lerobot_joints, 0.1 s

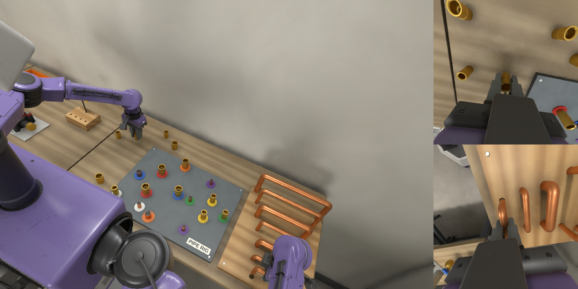R joints 101 126 68 122 -72 -100 -58, 260 -535 942, 0 0 -100, 100 -5 0, 13. L joints 90 33 70 77 -62 -83 67, 579 189 908, 0 0 -100, 0 -100 0, 21. Torso joints 822. Base. Camera -39 -369 1741, 66 18 -73, 40 -91 14
{"right_j1.pos": 101.3, "right_j2.pos": 125.5, "right_j3.pos": 68.0, "right_j4.pos": 122.1, "right_j5.pos": -71.8, "right_j6.pos": -99.6, "right_j7.pos": -58.0, "right_grip.pos": 14, "left_j1.pos": 89.9, "left_j2.pos": 33.3, "left_j3.pos": 69.8, "left_j4.pos": 77.2, "left_j5.pos": -61.8, "left_j6.pos": -83.2, "left_j7.pos": 66.9, "left_grip.pos": 22, "t1.pos": 822.4, "forward.pos": 0.0, "left.pos": 0.0, "turn_left.pos": 0.0}

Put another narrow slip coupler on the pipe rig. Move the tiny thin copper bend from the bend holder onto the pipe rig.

{"right_j1.pos": 98.6, "right_j2.pos": 123.1, "right_j3.pos": 74.3, "right_j4.pos": 125.8, "right_j5.pos": -66.3, "right_j6.pos": -103.8, "right_j7.pos": -43.5, "right_grip.pos": 0, "left_j1.pos": 93.9, "left_j2.pos": 34.8, "left_j3.pos": 68.3, "left_j4.pos": 86.2, "left_j5.pos": -61.3, "left_j6.pos": -84.0, "left_j7.pos": 72.6, "left_grip.pos": 1, "t1.pos": 822.1, "forward.pos": 0.0, "left.pos": 0.0, "turn_left.pos": 0.0}
